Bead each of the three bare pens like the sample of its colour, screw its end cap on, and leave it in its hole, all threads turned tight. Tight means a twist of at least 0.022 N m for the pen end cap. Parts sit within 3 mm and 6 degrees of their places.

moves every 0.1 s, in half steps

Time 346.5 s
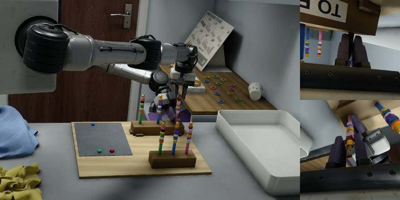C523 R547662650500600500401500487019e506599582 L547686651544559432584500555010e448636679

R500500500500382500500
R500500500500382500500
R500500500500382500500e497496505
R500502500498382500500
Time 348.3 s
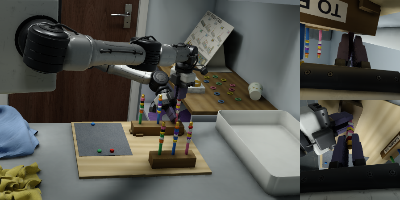C523 R547662650500600500556500417011e506600582 L547686651544559432584500555010e449636678

R500500500500616500500
R500500500500618500500
R500500500500618500500
R500500500500618500500
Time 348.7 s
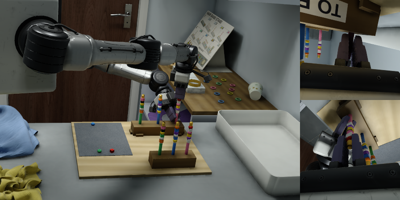C523 R547662650500600500473500404011e506599582 L547686651544559432584500555010e449636678

R500500500500618500500
R500500500500618500500
R500500500500616500500
R500500500500618500500e500494498
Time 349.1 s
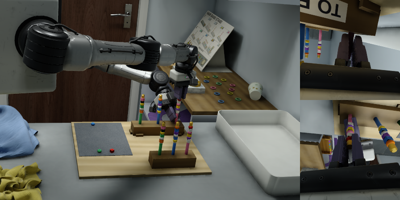C523 R547662650500600500414500450011e505600583 L547686651544559432584500555010e449636678

R500500500502618500500
R500500500502618500500
R500500500500618500500
R500500500500618500500
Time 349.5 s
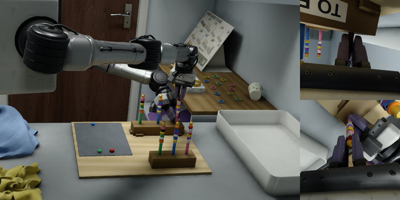C523 R547662650500600500410500544011e506599582 L547686651544559432584500555010e449636679

R500500502500618500500
R502500500500618500500e495496503
R500500500500618500500
R500500500500616500500
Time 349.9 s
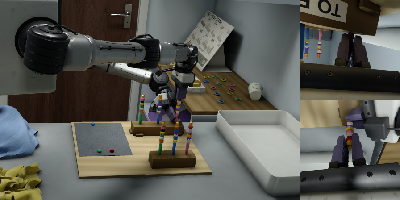C523 R547662650500600499476500597011e505599583 L547686651544559432584501555010e448636679

R500500500502618500500
R500500500502618499500
R500500500500618498500e500496502
R500500500500618500500
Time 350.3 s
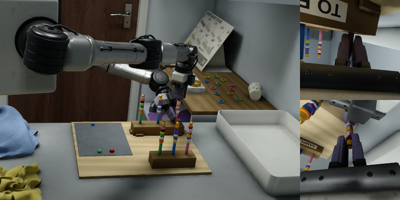C523 R548662650500600500558500581011e506599582 L547686651544559432584500554010e449636679

R500500502502618500504
R502502500500612500500 L500502500500500500517
R502500499500570500500
R500500502500526500500
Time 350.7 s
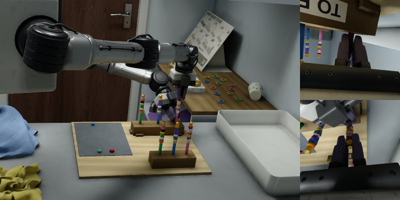C523 R547662650500600500598500521011e505599583 L547686651544559432584500554010e449636678

R500500500 L500500498
hold
hold
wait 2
R500500500500500500515
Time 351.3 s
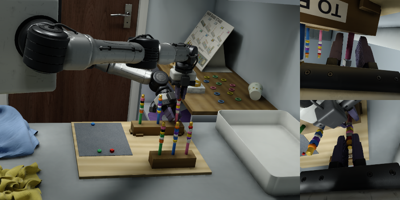C523 R547662650500600500598500519011e505599583 L547686651544559432584500554027e449636678

hold
hold
hold
hold
hold
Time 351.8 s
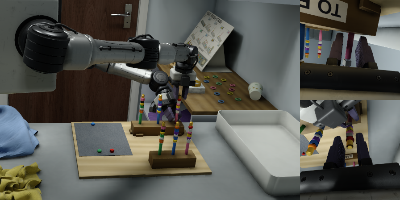C523 R547662650500600500598500519026e505599583 L547686651544559432584500554027e449636678

hold
hold
R500492500 L494498509
R500474500 L486494521
R500448500 L473488543
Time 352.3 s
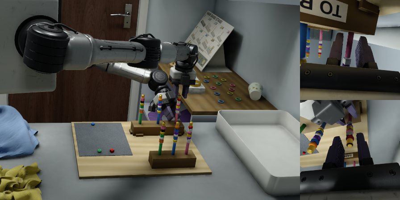C523 R547661650500600500598500519026e506597582 L546686652544559432584500554027e447635680

R502424500e535444476 L459482564
R500410500e530436479 L450478576e451486548
R498408500e520442484 L448478578e452478544
R500422500500500500524e510454492 L457480564498500500524
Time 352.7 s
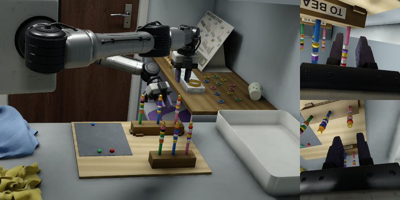C523 R547642650500600500598500519026e513585577 L536681668544559432584500555027e438632689

R500452500e503474497 L471488542
R500474498e500486498 L485492521500500500500
R500488498e501492496
hold
